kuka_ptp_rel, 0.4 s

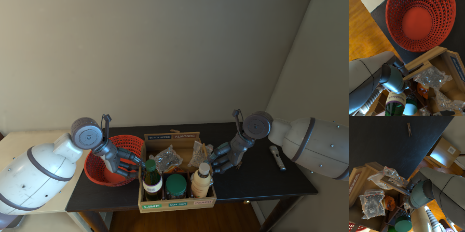R joints 79 51 -80 111 93 -72 132, 572 -64 1004, -21 85 -48, 9 -47 -88, 4, tips 21 53 151, 29 75 154, 6 78 154. L joints 25 49 -14 126 72 -94 145, 517 197 1007, 19 -86 -47, 11 -46 88, 6, tips 21 -49 152, 29 -74 153, 5 -76 153. Torso joints 546. Base. Head 8 36. Camera 145 13 1541, 80 11 -59, 14 -99 0

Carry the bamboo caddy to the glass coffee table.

R: PTP_REL {A1 0.04, A2 0.22, A3 0.02, A4 0.53, A5 -0.15, A6 0.06, A7 0.31}
R: GRIP(0.0)
L: PTP_REL {A1 -0.34, A2 0.20, A3 0.29, A4 0.45, A5 0.06, A6 0.11, A7 0.13}
L: GRIP(0.3)
SET_base({forward -0.8, left 0.0, turn_left 0.14})
